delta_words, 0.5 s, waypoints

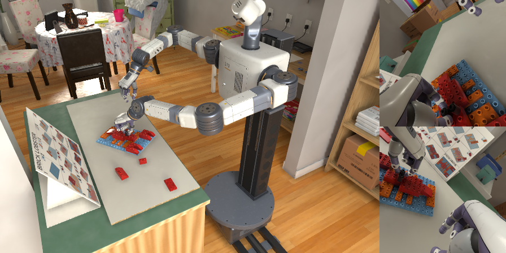R -318 761 1312, 0 100 0, -72 0 -69, 13, tips 15 27 124, 15 67 125, 6 44 74, -10 40 66, -21 39 59. L -306 823 1103, -7 100 2, 90 7 -42, 2, tips 15 -36 124, 15 -61 125, 7 -45 63, -10 -43 56, -22 -41 51. Base. Camera 888, 0 58 81, 100 1 0

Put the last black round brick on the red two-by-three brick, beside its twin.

R right 0 open 1t500500500i500500500m500500500l500500500 L down 4 close 2t501486495i502513496m500500500r500500500l501501501 B500500500
